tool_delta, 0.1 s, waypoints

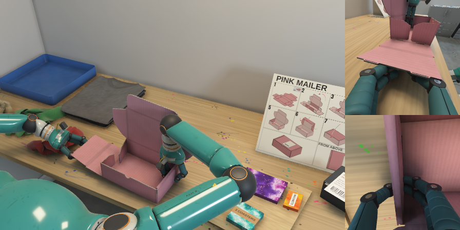R -37 928 957, -2 100 7, -86 -5 50, 5, tips 0 -15 146, 12 8 144, -12 8 145. L -367 923 1094, 86 45 -25, -27 0 -96, 15, tips 0 16 145, 12 -15 146, -12 -15 147. Base. Camera 954, -2 57 82, 100 4 0

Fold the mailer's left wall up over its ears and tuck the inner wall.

R500500501500500500507t500497499i500505500m500505500 L501500500500500500501t500501500i500500500m500499500 B500500500
